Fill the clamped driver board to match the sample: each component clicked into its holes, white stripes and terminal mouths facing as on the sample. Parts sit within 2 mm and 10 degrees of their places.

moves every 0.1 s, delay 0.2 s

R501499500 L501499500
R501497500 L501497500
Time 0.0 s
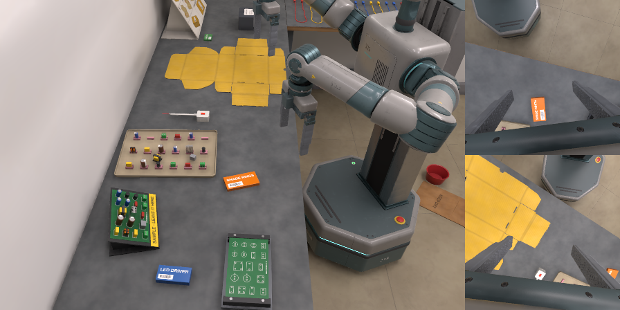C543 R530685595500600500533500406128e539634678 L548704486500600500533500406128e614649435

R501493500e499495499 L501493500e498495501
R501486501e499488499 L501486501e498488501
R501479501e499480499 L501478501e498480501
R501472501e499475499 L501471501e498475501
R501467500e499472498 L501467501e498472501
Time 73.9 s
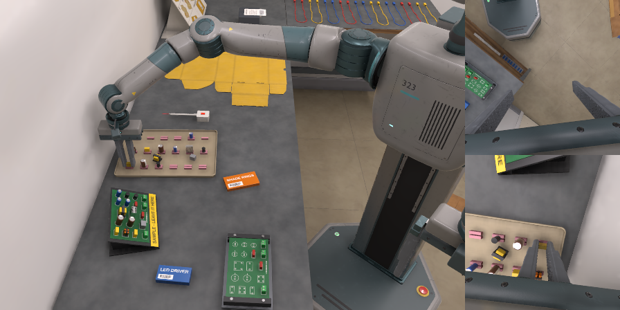C543 R414744498501600500400501500017e484645535 L588661335500600500573500432128e671606320

R505450496500499500500
R515446483500494500500
R526450469500488500500
R538465453500482500500
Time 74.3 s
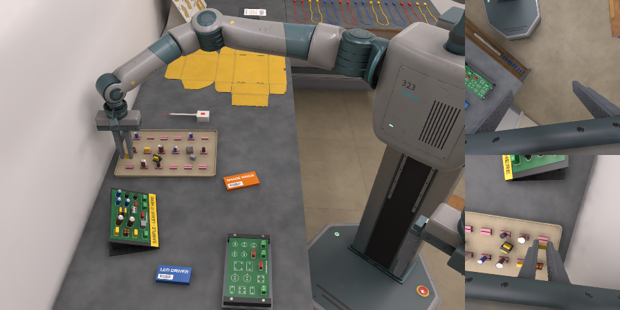C543 R415732497500600500400500499017e485641538 L588661335500600500573500432128e671606320

R545480444500478500500
R549491438500477499500e495491484
R550496436500476499500
R551497436500476499500
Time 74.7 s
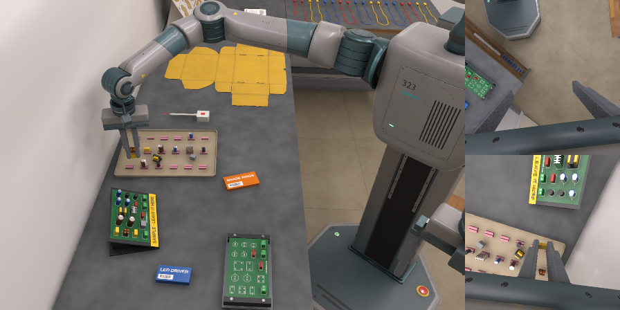C543 R426722482500600500402500479017e486636541 L588661335500600500573500432128e671606320

R551497436500475500500
R551497436499475500500
R551498436499476499500e491494461
R551498436500476499500e491492454
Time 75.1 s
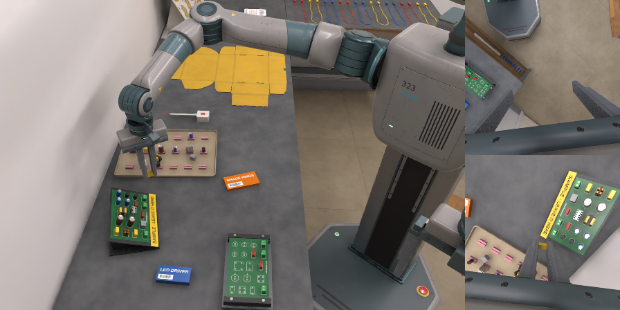C543 R442721461500600501412500453017e484634534 L588661335500600500573500432128e671606320

R551498436500476499500e492491450
R551497436500476500500
R551498436499476500500
R551497436499476500500
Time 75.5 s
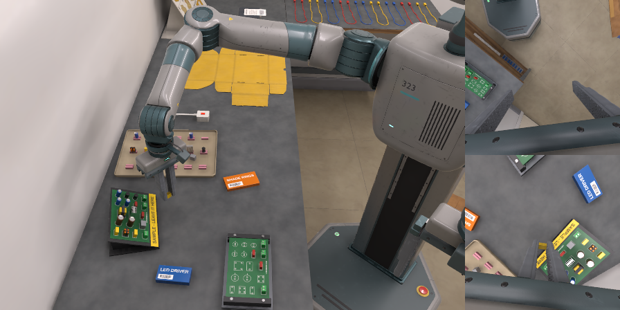C543 R458721440500600501428501431017e481631521 L588661335500600500573500432128e671606320

R551498436499476499500e500496439
R550497436500475499500
R550498437500475500500
R550498437500476500500
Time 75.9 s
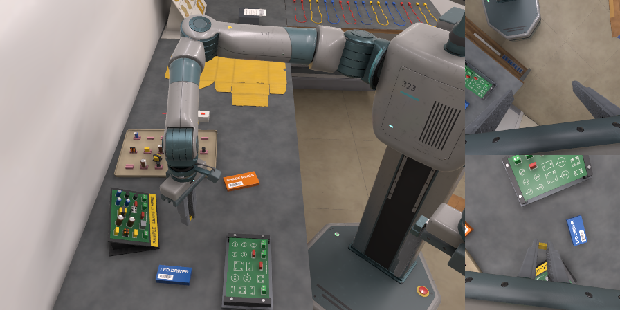C543 R474720419500600500449500414017e480630503 L588661335500600500573500432128e671606320

R550499438499476500500
R547504441499478500500
R542512447499480500500e516509441
R533524459499484500500
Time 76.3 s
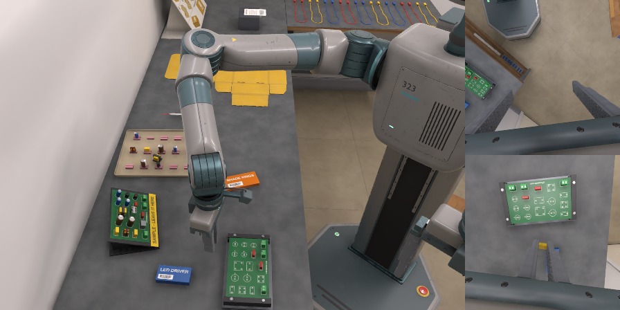C543 R489720400500600501472501404017e482629482 L588661335500600500573500432128e671606320

R524532470499488500500
R514537483499493500500
R508536491499496500500
R504530497
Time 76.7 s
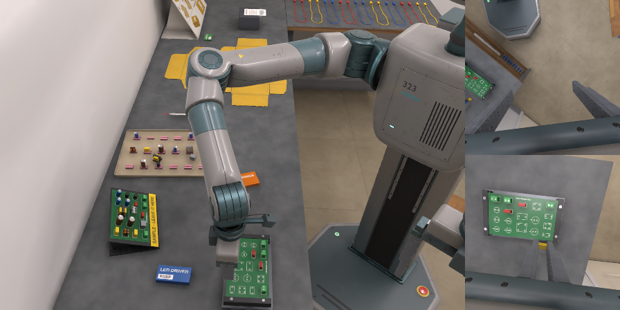C543 R501728384500600501493501400017e487633465 L588661335500600500573500432128e671606320

R502523500
R501514501
hold
hold
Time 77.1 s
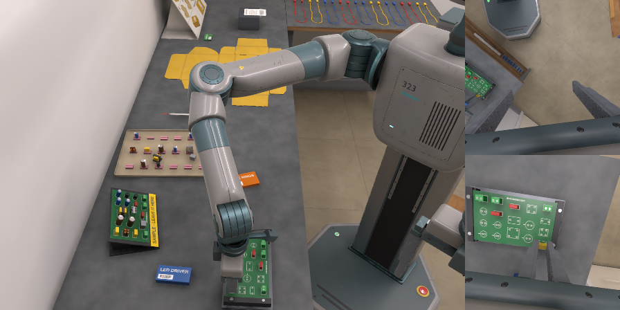C543 R502738382500600500495500400017e488640461 L588661335500600500573500432128e671606320

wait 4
R499499502
hold
hold
hold
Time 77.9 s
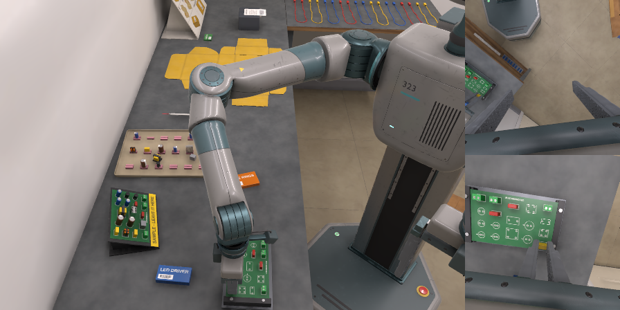C543 R502739382500600500495500400017e488641461 L588661335500600500573500432128e671606320

hold
R501501501
R501502501500501500500
R501503501
R500503501
R500503501
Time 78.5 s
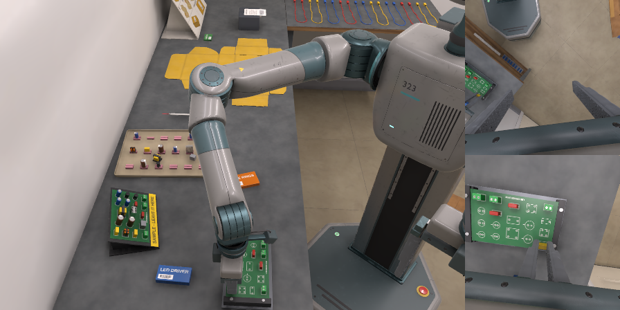C543 R502739383500600500495500400017e488641461 L588661335500600500573500432128e671606320

hold
hold
hold
hold
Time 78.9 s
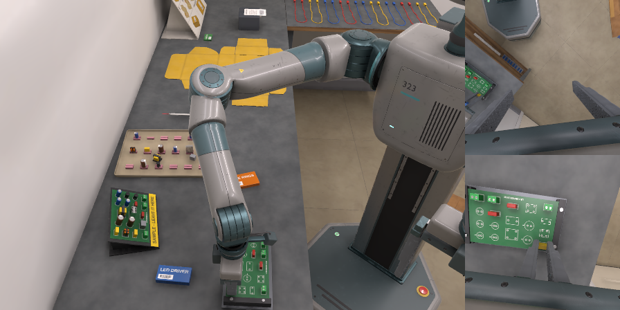C543 R502741383500600500495500400017e488642461 L588661335500600500573500432128e671606320

R500502501
R500505501
R500508501
R500510501
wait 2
R500504501
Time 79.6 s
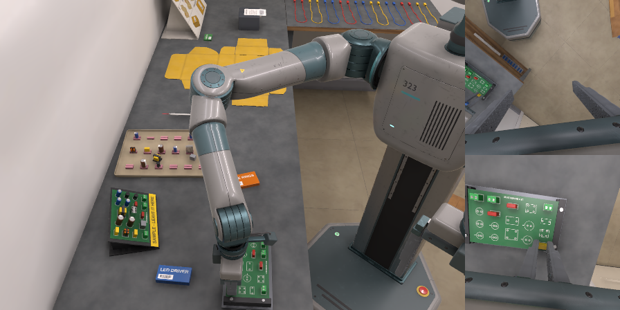C543 R502741383500600500494500400017e489642461 L589661335500600500573500432128e671606320

R500499502
R500498502
hold
hold
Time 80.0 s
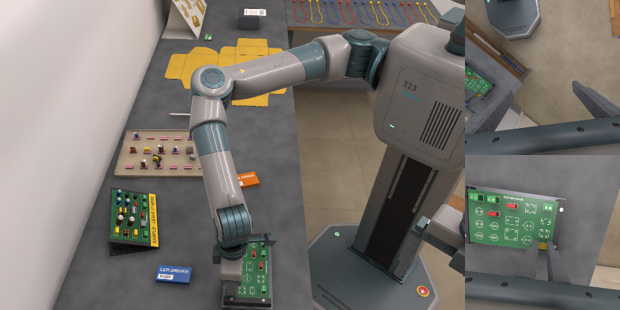C543 R502741383500600500495500400017e489642461 L588662335500600500573500432128e671606320

hold
hold
hold
R500498501500500500510
R500498501500500500506
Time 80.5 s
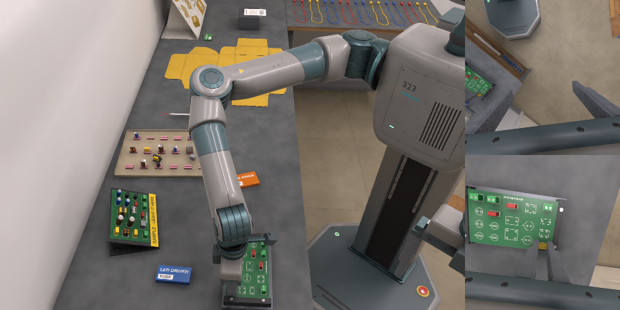C543 R502741383500600500495500400017e488642461 L588661335500600500573500432128e671606320

R501498501
hold
R501494501
R501486501
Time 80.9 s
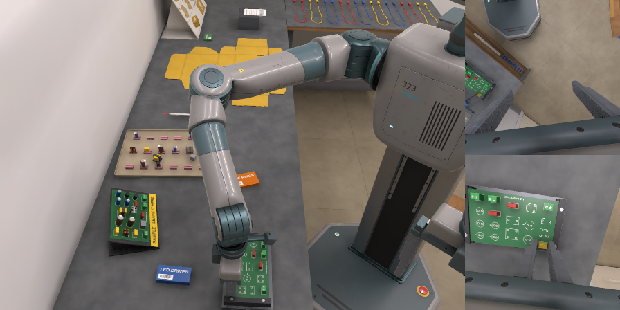C543 R502741383500600500495500400023e488642461 L588661335500600500573500432128e671606320

R500474501
R500463501e500478501
R496454508500503500506
R490449520500506500500
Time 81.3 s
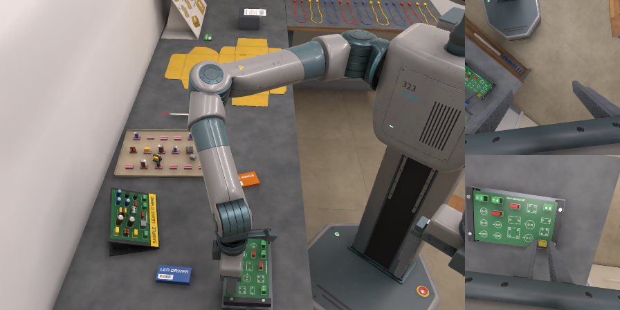C543 R502736383500600500494500400023e488640462 L588661335500600500573500432128e671606320

R480456537500512500500
R472472553500517500500
R465488564500520500500
R462498570500522500500e486498567
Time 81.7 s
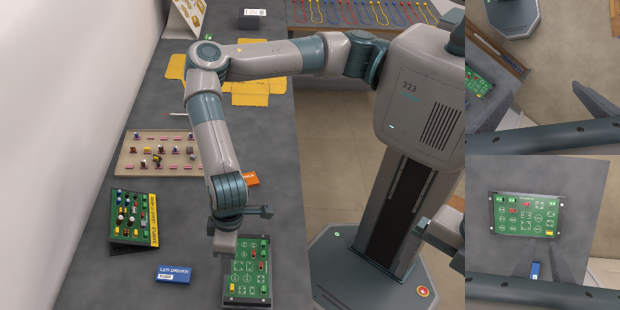C543 R498721390500600500486500401029e486630469 L588661335500600500573500432128e671606320

R461500571500522500500e489500569
R461501571501523500500e493501568
R462501571501523500500e497502566
R462502571501523499500
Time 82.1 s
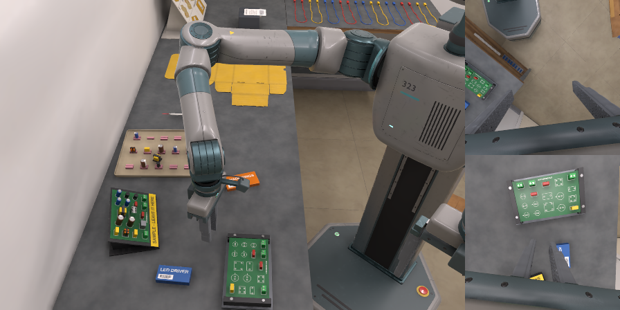C543 R487719409500600499465499406029e481628491 L588661335500600500573500432128e671606320

R462501571500523500500
R462500570500522500500
R462501571501522500500
R461501570501522500500e512506556
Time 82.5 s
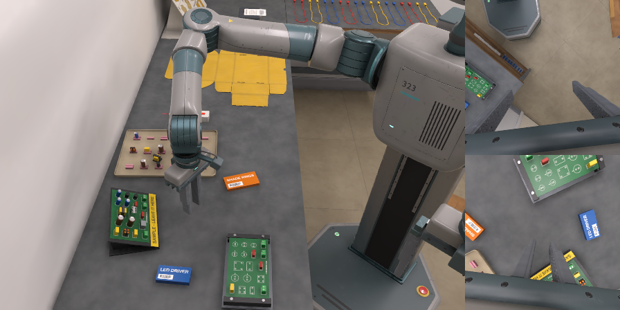C543 R473720435500600499440499420029e481630515 L588661335500600500573500432128e671606320

R461501570501523500500
R462501570501523500500
R462501571501523500500
R462501571500523501500
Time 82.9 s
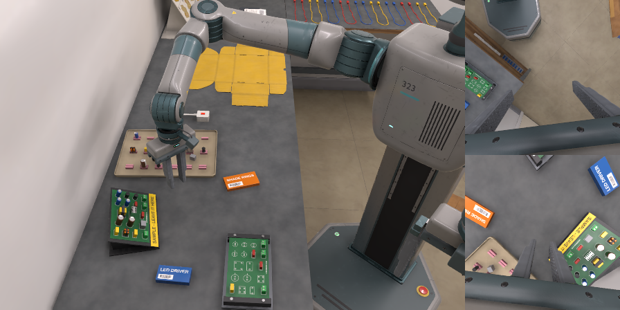C543 R460721458500600499421500438029e485632535 L588661335500600500573500432128e671606320

R462500571500523501500
R462500570501523501500e516507533
R462500569501522500500e514505526
R462501569501522500500e512504522
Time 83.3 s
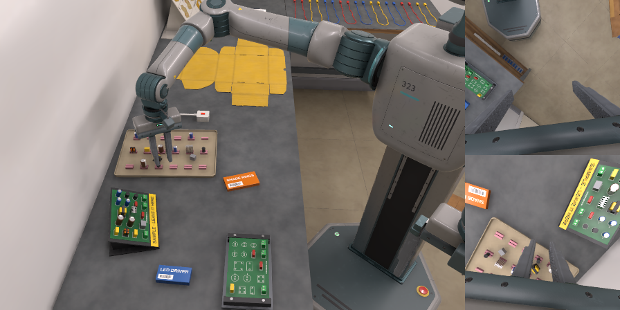C543 R447721481500600499408500461029e491636551 L588661335500600500573500432128e671606320

R463505567501522501500
R466511564501521501500
R472522554501517501500
R479533539500512501500
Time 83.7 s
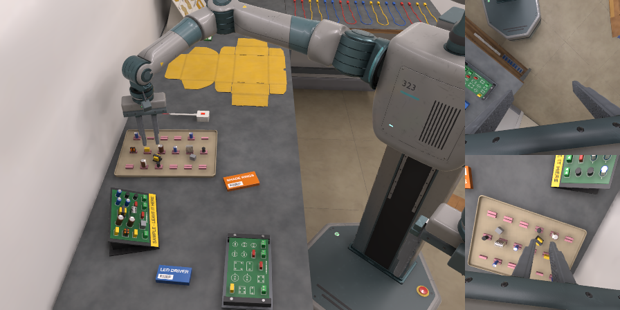C543 R435722501501600499402501482029e495638560 L588661335500600500573500432128e671606320

R487538524500508501500
R494536512
R498526505
hold
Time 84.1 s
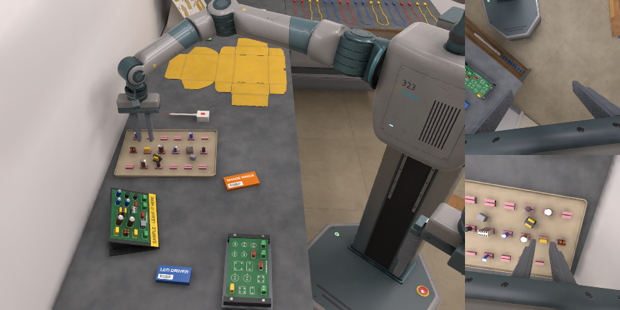C543 R427733516501600499400501500029e496641561 L588661335500600500573500432128e671606320

hold
hold
hold
hold
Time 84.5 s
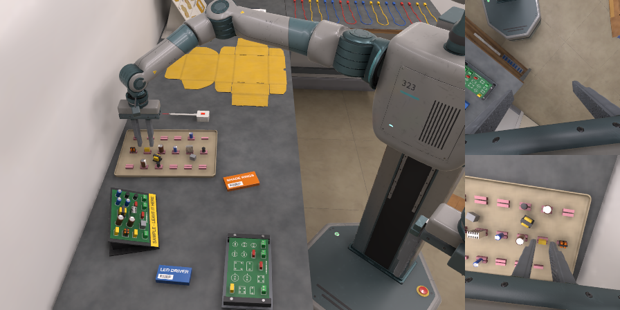C543 R426738517500600500400500500029e495642560 L588661335500600500573500432128e671606320

hold
R502498499
hold
R502498499
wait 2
R501505499
R501511500501499500500
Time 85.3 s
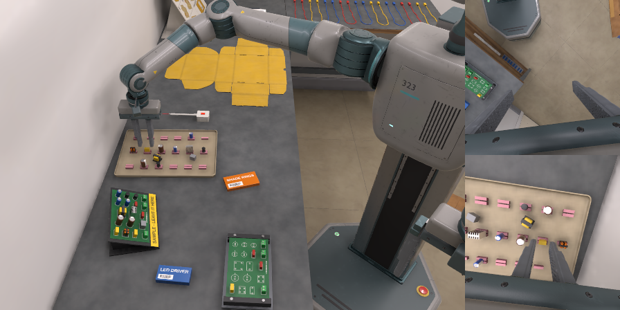C543 R427738517500600500400500500029e495642560 L588661335500600500573500432128e671606320

R502516500
R502515500
R502510500500500500500
R501504500500500500471
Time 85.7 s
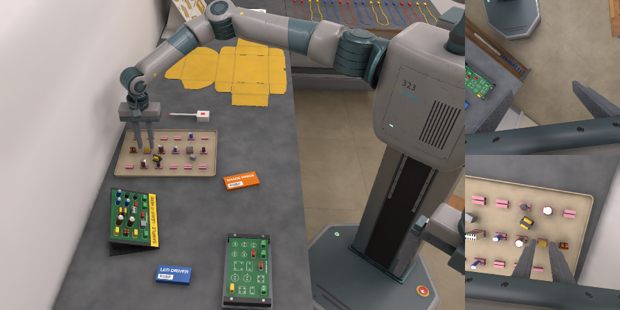C543 R426741517500600500400500500029e494642558 L588661335500600500573500432128e671606320

hold
hold
hold
R501497500
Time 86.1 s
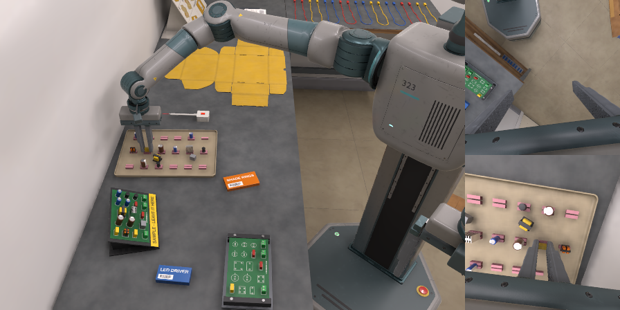C543 R427744517500600500400500500017e494643557 L588661335500600500573500432128e671606320

R501488500
R501476500
R502460499
R505449495500499500500
R514446481500494500500
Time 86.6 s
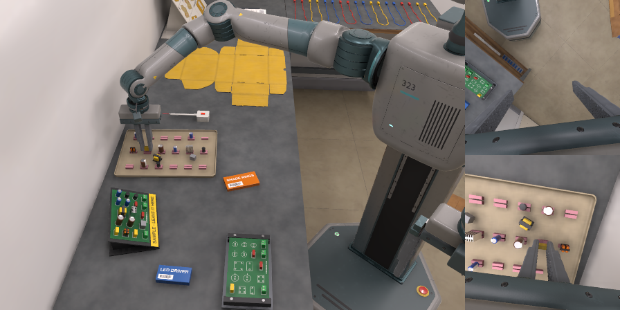C543 R426742517500600501400500500017e494643558 L588661335500600500573500432128e671606320

R525451465500489500500
R535466449500483500500e497490495 Le498501500
R542481439500480499500
R545491434500478499500
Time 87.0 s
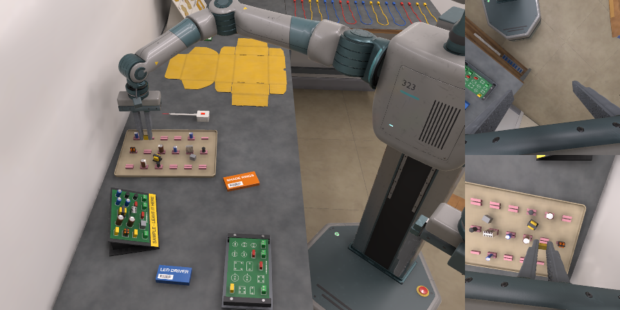C543 R429728514500600500400500496017e497640562 L588661335500600500573500432128e671606320

R546496432500478499500
R547498432500478499500
R547498432499478499500e482490464
R547498432499478499500e481489459
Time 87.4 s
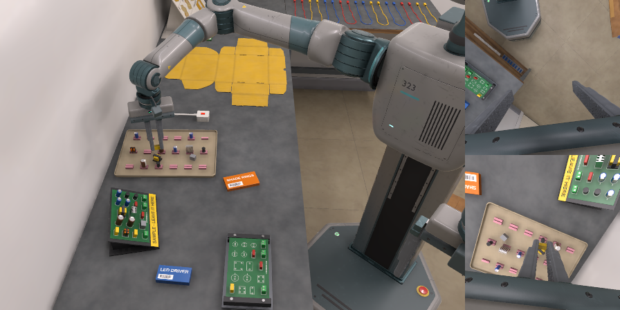C543 R443721491499600501404500471017e494637558 L588661335500600500573500432128e671606320

R547498432499478500500e481489455
R547498431499478500500e481490450
R547498432499478500500e482490445
R547497432499478499500e483490439
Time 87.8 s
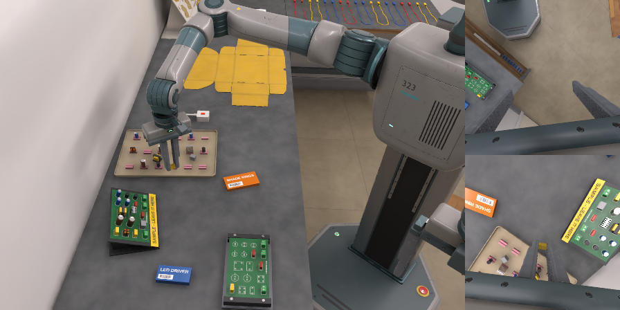C543 R458721469500600501414500448017e488634546 L588661335500600500573500432128e671606320

R547498432500478499500e485490436
R547497432500478499500e488491432
R547498432500478500500e491492429
R547497432499478500500
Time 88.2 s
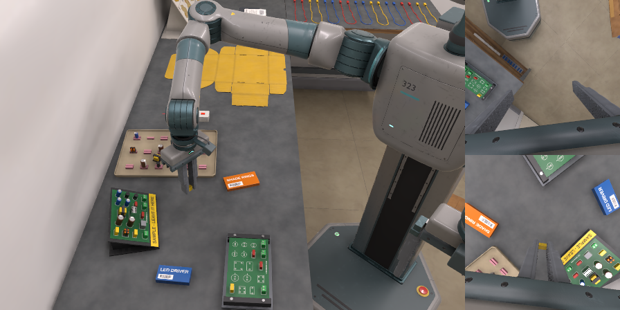C543 R473720446500600501430500429017e483631528 L588661335500600500573500432128e671606320

R547497432499477500500
R546498432499478500500
R546499432499478500500e507498423
R546498432499478500500
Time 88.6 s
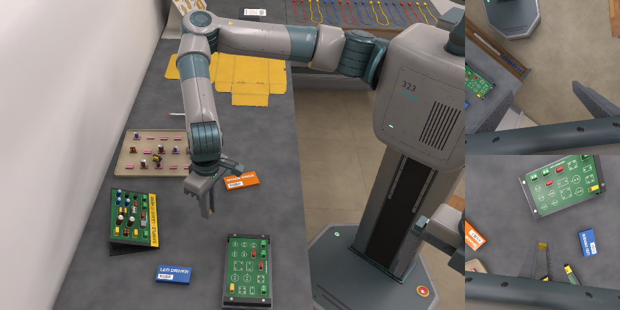C543 R488720424500600501450501413017e480628505 L588661335500600500573500432128e671606320

R546499433499478500500
R544504437499479500500
R539512443499481500500
R531523455499485500500
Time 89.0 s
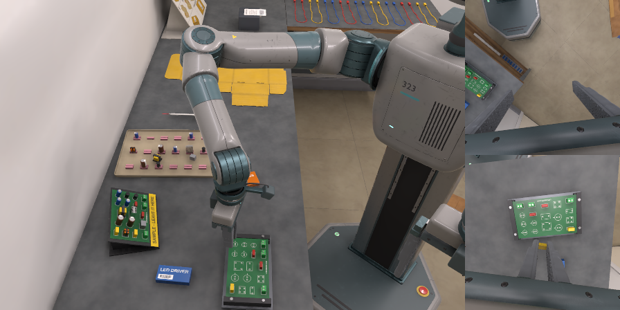C543 R502720401500600501474501404017e483627480 L588661335500600500573500432128e671606320

R522532468499489500500e515521458
R513537481
R507537491499497500500
R503531497
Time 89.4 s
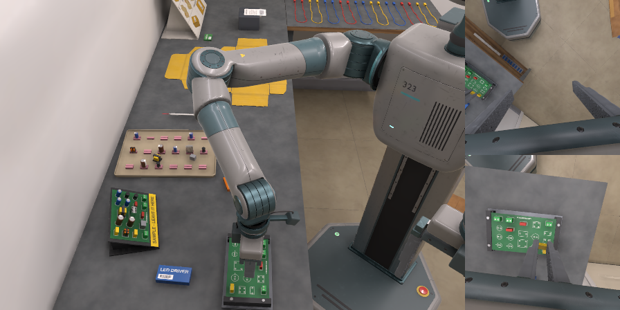C543 R513726384500600501492501400017e489632461 L588661335500600500573500432128e671606320

R501524500
R501514501
hold
hold
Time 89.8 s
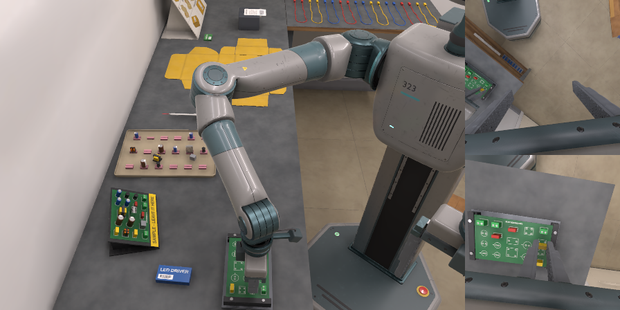C543 R515737382500600500495500400017e490639457 L588661335500600500573500432128e671606320

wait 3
R500499502
R499500503
hold
hold
